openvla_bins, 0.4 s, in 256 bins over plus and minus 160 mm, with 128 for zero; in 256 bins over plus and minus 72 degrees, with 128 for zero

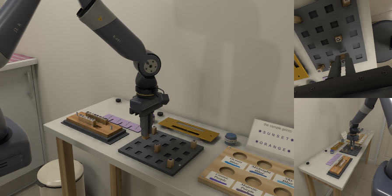R -1 106 913, -1 93 36, -61 28 -74, 13. Camera 493, 1 -93 -36

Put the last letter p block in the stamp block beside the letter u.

75 104 153 128 128 128 15
